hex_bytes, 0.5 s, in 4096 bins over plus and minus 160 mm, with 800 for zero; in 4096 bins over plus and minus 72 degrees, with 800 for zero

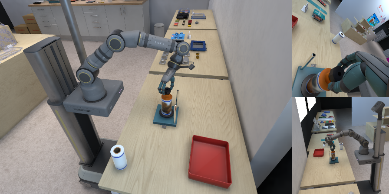R 80 518 690, 0 100 0, -78 0 -63, 45, tips 13 10 105, 18 68 106, 3 69 105. Base. Camera 708, -4 63 78, 100 6 0

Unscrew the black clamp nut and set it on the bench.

7F97FD7F87FF7F58D270F8008008007FC7F48008007F4800800800800
